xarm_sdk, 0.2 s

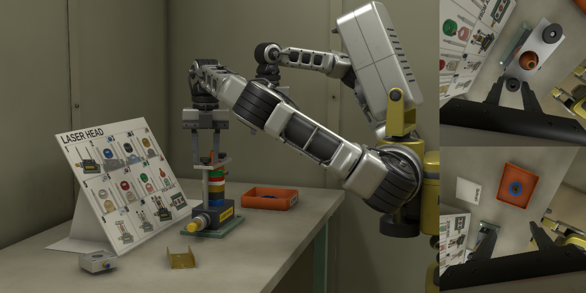R 408 -197 232, 0 0 -100, -85 -53 0, 70. L 493 65 189, 1 0 -100, -94 -35 -1, 37. Base. Camera -50 1498 441, 33 -93 -14, -94 -33 0
right.set_servo_cartesian([408.5, -196.9, 231.5, 180.0, -0.2, -58.0])
right.set_gripper_position(538)
left.set_servo_cartesian([492.6, 65.4, 189.3, -179.6, 0.1, -69.6])
left.set_gripper_position(288)
base.move(0.0, 0.0, 0.0)

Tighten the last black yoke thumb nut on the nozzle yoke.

right.set_servo_cartesian([408.7, -196.7, 231.3, 179.9, -0.2, -58.0])
left.set_servo_cartesian([492.8, 65.5, 189.7, -179.6, 0.1, -42.1])
